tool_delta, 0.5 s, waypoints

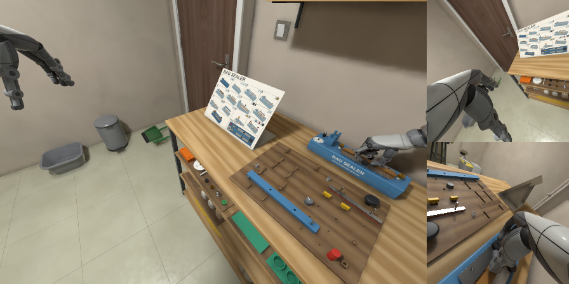R 605 493 454, -4 100 3, -85 -5 53, 13, tips 16 30 122, 18 71 123, 7 47 80, -11 44 71. L -373 153 357, 0 100 0, -6 0 -100, 104, tips 9 10 133, 25 -112 135, 6 -113 135, -11 -113 131. Base. Camera 567, 0 65 76, 100 0 0

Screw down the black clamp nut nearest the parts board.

R501500499501501495501t500500500i499501500m500500500r500500500 L500501500500500500500 B500500500
